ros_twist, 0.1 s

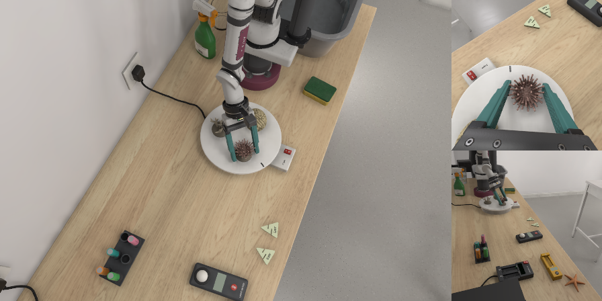R 343 98 80, 36 37 -86, 71 -70 0, 60. Camera 729 202 983, -38 -16 -91, -41 91 1

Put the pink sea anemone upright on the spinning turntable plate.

twist: {linear: {x: -0.013, y: 0.022, z: -0.011}, angular: {x: 0.00, y: 0.00, z: 0.00}}
gripper: {position: 0.056}
